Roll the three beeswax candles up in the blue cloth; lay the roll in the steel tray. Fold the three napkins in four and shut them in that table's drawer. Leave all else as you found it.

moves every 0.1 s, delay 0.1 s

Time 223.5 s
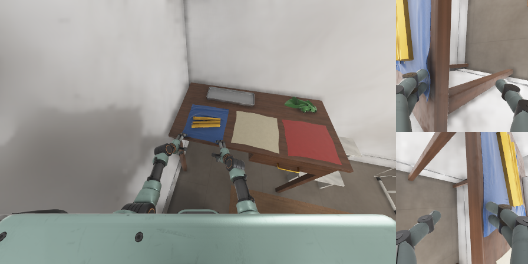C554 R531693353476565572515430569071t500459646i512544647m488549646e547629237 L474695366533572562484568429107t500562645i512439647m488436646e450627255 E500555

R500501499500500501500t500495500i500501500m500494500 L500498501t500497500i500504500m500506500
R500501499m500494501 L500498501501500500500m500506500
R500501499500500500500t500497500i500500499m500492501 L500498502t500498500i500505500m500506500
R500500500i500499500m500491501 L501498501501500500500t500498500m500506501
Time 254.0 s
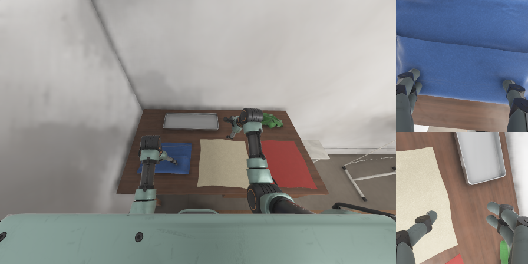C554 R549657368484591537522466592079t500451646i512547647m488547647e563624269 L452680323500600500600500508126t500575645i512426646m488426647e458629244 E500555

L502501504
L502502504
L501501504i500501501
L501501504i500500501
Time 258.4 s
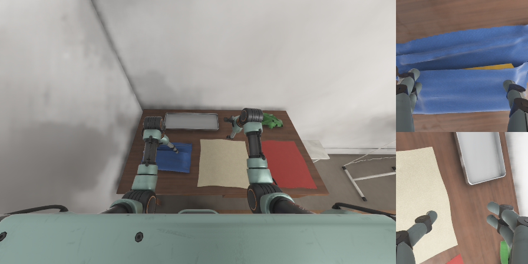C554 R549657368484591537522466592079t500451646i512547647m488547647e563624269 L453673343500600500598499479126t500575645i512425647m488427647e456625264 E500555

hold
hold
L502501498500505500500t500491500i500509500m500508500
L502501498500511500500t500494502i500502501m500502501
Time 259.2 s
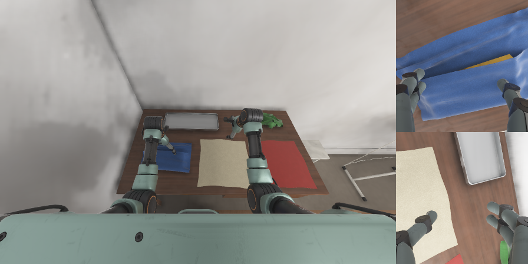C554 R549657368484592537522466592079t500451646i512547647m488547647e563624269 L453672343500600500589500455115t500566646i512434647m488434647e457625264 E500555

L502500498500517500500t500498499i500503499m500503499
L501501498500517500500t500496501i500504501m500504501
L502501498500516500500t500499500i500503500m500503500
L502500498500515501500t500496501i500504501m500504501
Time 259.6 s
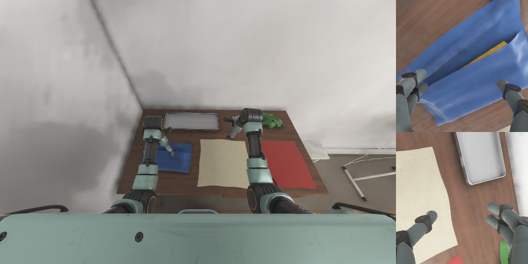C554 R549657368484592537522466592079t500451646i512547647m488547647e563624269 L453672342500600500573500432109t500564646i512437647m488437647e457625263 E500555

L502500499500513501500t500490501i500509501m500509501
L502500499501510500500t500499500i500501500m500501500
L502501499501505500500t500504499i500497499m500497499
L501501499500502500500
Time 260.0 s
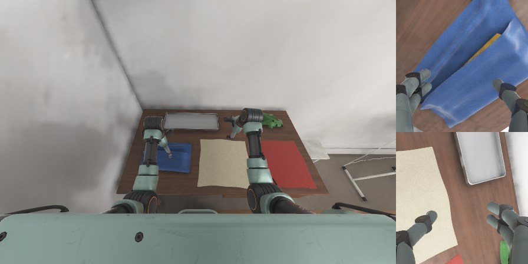C554 R549657368484591537522466592079t500451646i512547647m488547647e563624269 L453672342500600501564501423103t500561646i512440647m488440647e457625263 E500555

Lt500503499
hold
L502501499500501500500t500493500i500504500m500504500
L502501498500505500500t500486500i500512500m500512500
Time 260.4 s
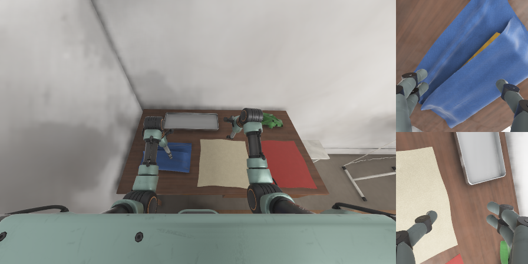C554 R549657368484592537522466592079t500451646i512547647m488547647e563624269 L453672342500600500562500422104t500560646i512440647m488440647e457625263 E500555

L502501498500510500500i500512500m500512500
L502501498500513500500i500510500m500510500
L502500499500515500500t500497500
L502500499500517500500t500504500
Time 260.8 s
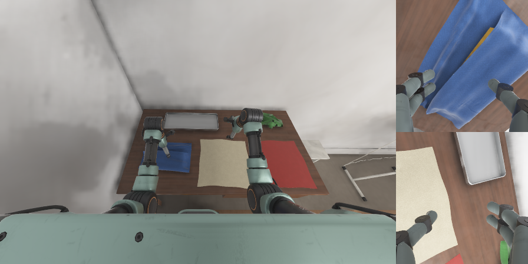C554 R549657368484591537522466592079t500451646i512547647m488547647e563624269 L453672342500600500545500411082t500550646i512451647m488451647e457625263 E500555

L502501498500518500500
L502501498500518500500t500498500
L502501498500518500500t500494500i500505500m500505500
L502500499500517500500t500496500i500501500m500501500
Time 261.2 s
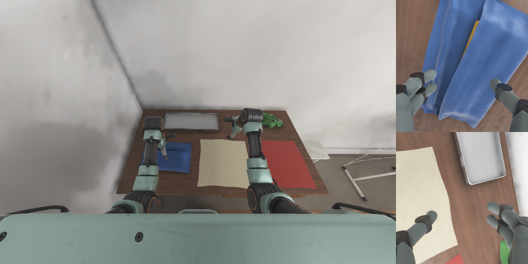C554 R549657368484591537522466592079t500451646i512547647m488547647e563624269 L454672341500600500522500402081t500550646i512452647m488452647e457626263 E500555

L502500498500515500500t500494500i500504500m500504500
L502501499500513500500t500500499i500498500m500498500
L501501499500511501500t500501500
L501500499
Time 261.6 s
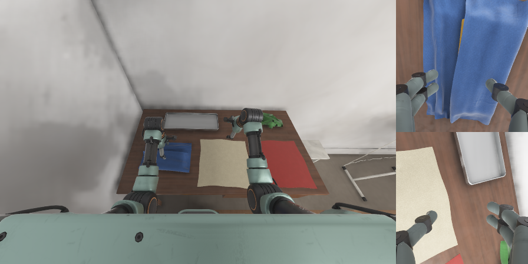C554 R549657368484592537522466592079t500451646i512547647m488547647e563624269 L454672341500600500500500400079t500549645i512453647m488453647e457626263 E500555

L502501499501502500500
L502501499
hold
Lt500499500
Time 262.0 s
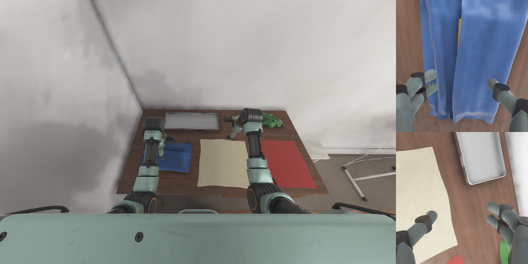C554 R549657368484591537522466592079t500451646i512547647m488547647e563624269 L454672341500600500500500400080t500549646i512452647m488452647e458626262 E500555

L501501499499499500500t500494500i500504500m500504500
L501501500498499500500t500496500i500503500m500503500
L501502501
L501502501499500500500t500493500i500506500m500506500
L501502501499500500500t500498500i500505500m500505500
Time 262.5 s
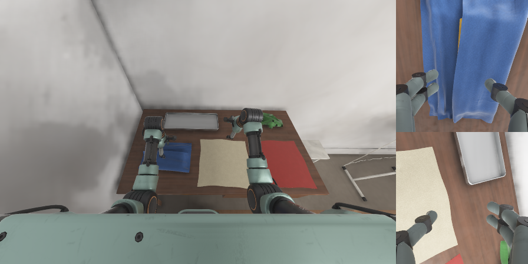C554 R549658368484592537522466592079t500451646i512547647m488547647e563624269 L454673342500600498500498400071t500544646i512456647m488456647e457625264 E500555

L501502501499500500500t500497500i500505500m500505500
L501503502499500501500i500501500m500501500
L501503503498500501500t500494500i500503500m500503500
L501503503t500497500i500503500m500503500
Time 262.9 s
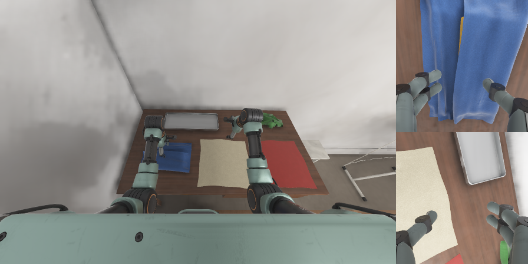C554 R549657368484591537522466592079t500451646i512547647m488547647e563624269 L453673343500600496500496400063t500540646i512460647m488460647e456624266 E500555

L501503503499500500500t500495500i500505500m500505500
L501503503499500500500t500495500i500505500m500505500
L500503503t500495500i500505500m500505500
L500503503499500500500t500495500i500505500m500505500
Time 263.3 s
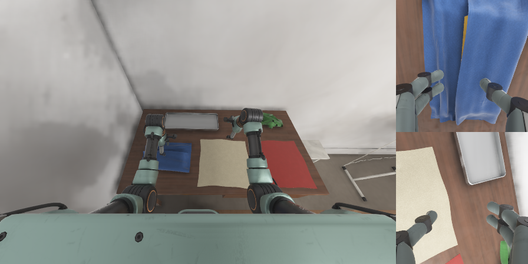C554 R549657368484591537522466592079t500451646i512547647m488547647e563624269 L453674344500600494501494400053t500535646i512465647m488465647e456624269 E500555

L500503504t500495500i500505500m500505500
L500503504499500500500t500495500i500505500m500505500
L500504503t500495500i500505500m500505500
L501504503499500500500t500494500i500505500m500505500
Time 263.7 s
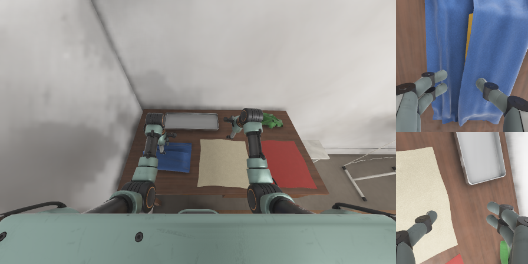C554 R549657368484592537522466592079t500451646i512547647m488547647e563624269 L452676346500600492500492400041t500529646i512471647m488471647e455622271 E500555

L501503504498500500500t500494500i500505500m500505500
L500503504t500495500i500505500m500505500
L500503503499500500500t500494500i500505500m500505500
L500503502499500500500i500505500m500505500
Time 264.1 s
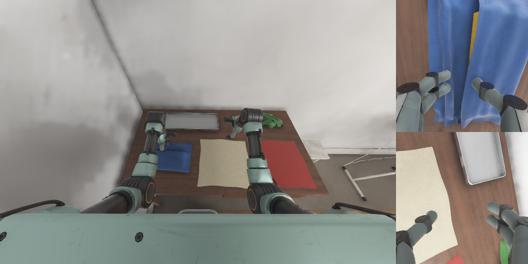C554 R549658368484591537522466592079t500451646i512547647m488547647e563624269 L452677348500600490501490400030t500523646i512476647m488476647e454621275 E500555

L501502502499500500500t500494500i500505500m500505500
L501502502t500496500i500505500m500505500
L501502503499501500500t500495500i500505500m500505500
L501502502i500505500m500505500
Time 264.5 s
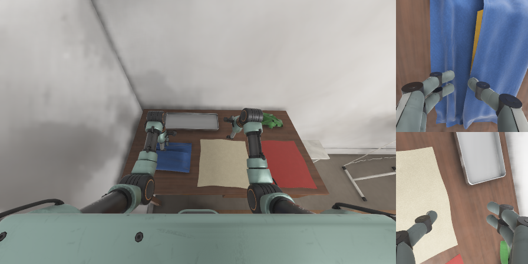C554 R549657368484591537522466592079t500451646i512547647m488547647e563624269 L452678349500599489500489401018t500517646i512482647m488482647e453620277 E500555

L501502501499500500500t500495500i500505500m500505500
Li500505500m500505500
L501501500499500500500t500498499i500502499m500502499
L501503500t500494497i500505498m500505498
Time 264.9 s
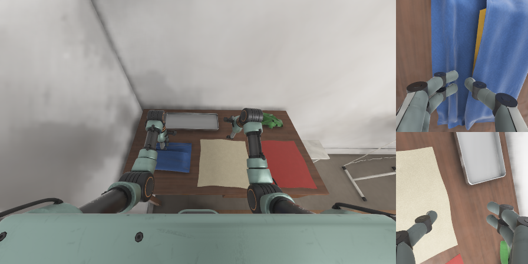C554 R549657368484592537522466592079t500451646i512547647m488547647e563624269 L452678350500599487500487401008t500512646i512487647m488487647e453619278 E500555

L501505499t500499500i500503500m500502500
L501506499t500495498i500504499m500504499
L501506499t500492497i500506498m500507498
L501506499t500502501i500500501m500500501
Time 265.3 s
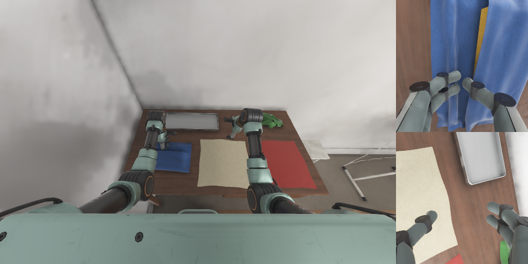C554 R549657368484591537522466592079t500451646i512547647m488547647e563624269 L452680350500599486500486401000t500506643i512492645m488492645e453619279 E500555

L501506498
L501506498
L501506499
L501504499i500499500
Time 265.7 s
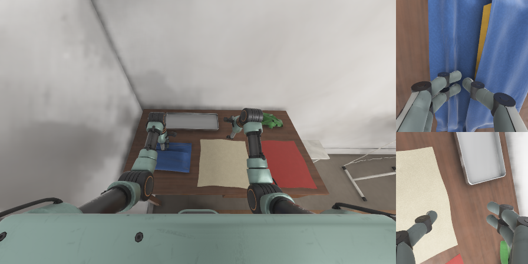C554 R549657368484591537522466592079t500451646i512547647m488547647e563624269 L452683350500599486500486401002t500510645i512491647m488491647e453619279 E500555

hold
hold
hold
L502501499
L502503499
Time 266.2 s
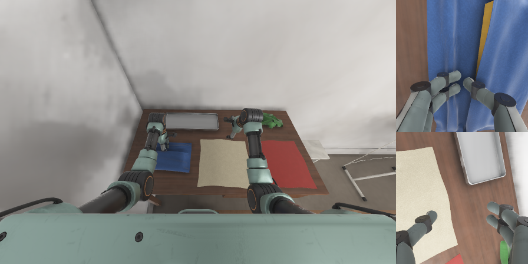C554 R549657368484591537522466592079t500451646i512547647m488547647e563624269 L452683350500599486500486401003t500511645i512490647m488490647e453619279 E500555

L502505499499500501500
L501505498
L501504498
Lm500499500
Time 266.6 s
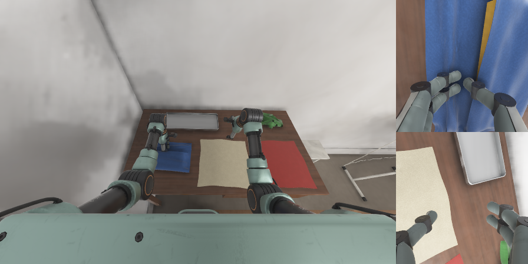C554 R549658368484591537522466592079t500451646i512547647m488547647e563624269 L452685350500599486500486401003t500511645i512491646m488491646e453619279 E500555

L501503498500500500500
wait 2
L501503497i500498501m500498501
hold
Lm500497501
hold
Li500498501
hold
Lt500502500i500495501m500495501
Li500494501m500494501
L501503496t500504500i500492502m500492502
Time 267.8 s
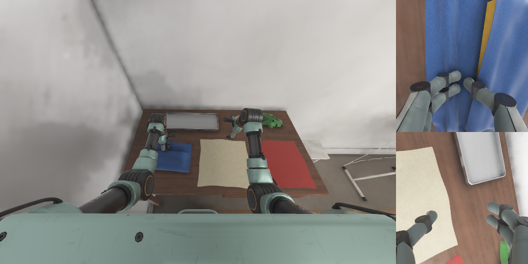C554 R549657368484591537522466592079t500451646i512547647m488547647e563624269 L452685350500599486500486401006t500512645i512489646m488489646e453619279 E500555

L501503496i500492502m500491502
L501503496t500504500i500490502m500490502
L501503496i500490502m500490502
L501503496500501500500t500505501i500488502m500488502
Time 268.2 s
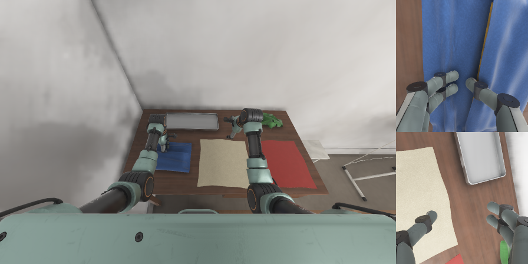C554 R549657368484591537522466592079t500451646i512547647m488547647e562624269 L451684349500599486500486401015t500516645i512484646m488484646e453619278 E500555

L501503496501501500500t500504500
L501503496502500500500t500506500i500488501m500489501
L501503496t500504500m500490501
L501503496501500500500t500505500i500489501m500489501
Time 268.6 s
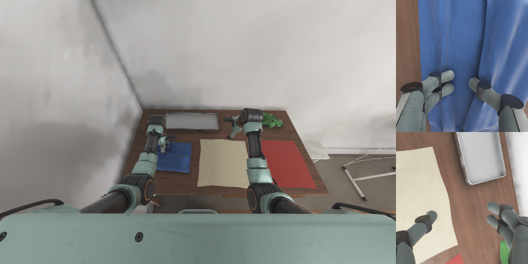C554 R549657368484591537522466592079t500451646i512547647m488547647e562624269 L451684348500599489500489401027t500521645i512477646m488477647e453621276 E500555

L502503497501500500500t500503500
L502503497501500500500t500504500i500491501m500491501
L501503497t500504500
L501503496501500500500t500506500i500492500m500491500
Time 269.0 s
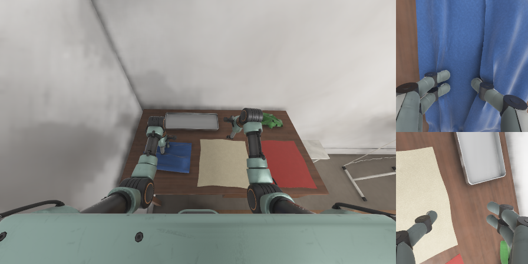C554 R549657368484591537522466592079t500451646i512547647m488547647e563624269 L451684347500600490500490400035t500525645i512472647m488472647e453622274 E500555

L501503496t500505500m500493500
L502503496t500507500i500493500m500492500
L502502497500500500500
L502502497t500506500i500494501m500493501
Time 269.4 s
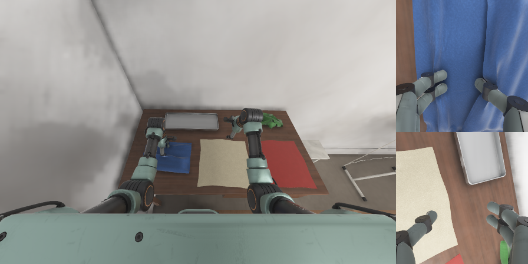C554 R549657368484591537522466592079t500451646i512547647m488547647e563624269 L451684346500600492500492400047t500532645i512467646m488467646e453623271 E500555

L502503497501500500500t500501500i500496501m500496501
L501503496t500491499i500505500m500505500
Lt500484496i500511498m500511498
Lt500483496i500514498m500514498
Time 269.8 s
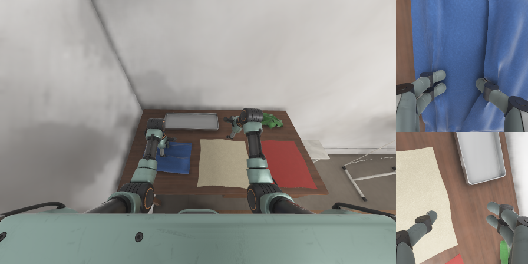C554 R549657368484591537522466592079t500451646i512547647m488547647e563624269 L451684345500600493500493400032t500522643i512473645m488473645e453623270 E500555

L502502498i500511498
Lt500496500i500505500
Lt500515504i500492502m500492502
Lm500490502
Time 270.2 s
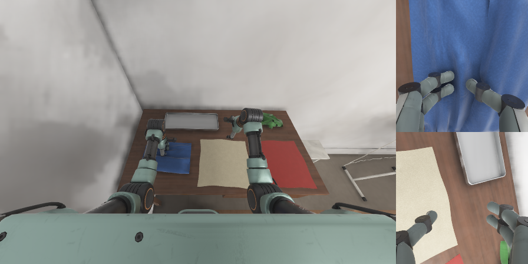C554 R549657368484591537522466592079t500451646i512547647m488547647e563624269 L452685345500600493500493400028t500522644i512477645m488477645e453623270 E500555

Li500490502
Li500493501m500493501
Lt500503500i500494501m500495501
Lm500495501
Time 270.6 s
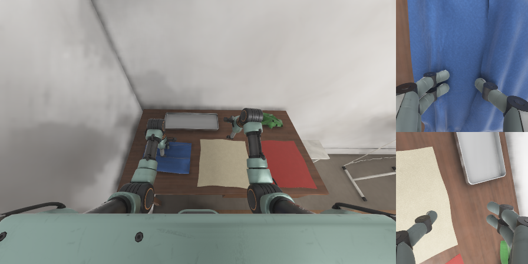C554 R549658368484591537522466592079t500451646i512547647m488547647e563624269 L452684345500600493500493400042t500530645i512471646m488471646e453623270 E500555

Li500495501
Lt500502500
Lt500505501i500493501m500493501
L501503499i500492501m500493501
L501504499t500508501i500490501m500490501
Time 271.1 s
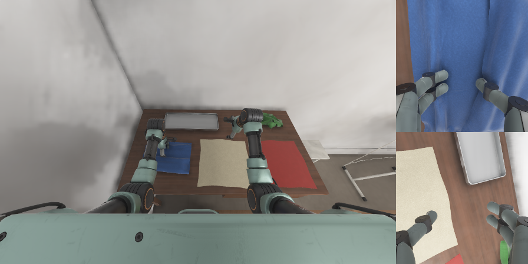C554 R549657368484591537522466592079t500451646i512547647m488547647e563624269 L452684345500600493500493400046t500532645i512469646m488469646e453623270 E500555

L501504498i500490501m500490501
L501503498500500500500t500508500i500488501m500488501
L501503497i500489501m500489501
L501503497500500501500t500507499i500488500m500488500
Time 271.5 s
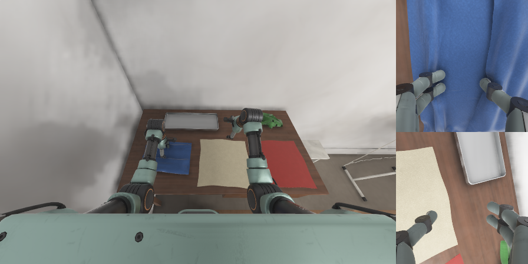C554 R549657368484591537522466592079t500451646i512547647m488547647e562624269 L451684345500600494500494400059t500539646i512463647m488463647e453624269 E500555

L501503496i500490500m500489500
L501503496500500500500t500507499i500489499m500488499
L501503496i500491500
L501503497t500506500i500491500m500491500
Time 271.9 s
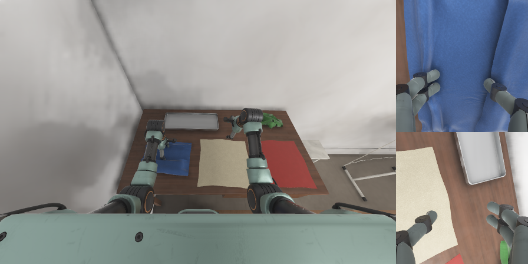C554 R549657368484591537522466592079t500451646i512547647m488547647e562624269 L451684343500600495500495400073t500545645i512454646m488455646e454625267 E500555

L501503497500501500500t500505500m500493500
L501503496t500507500i500492500m500493500
L502503495500500500500m500495500
L502503495t500502500i500496500
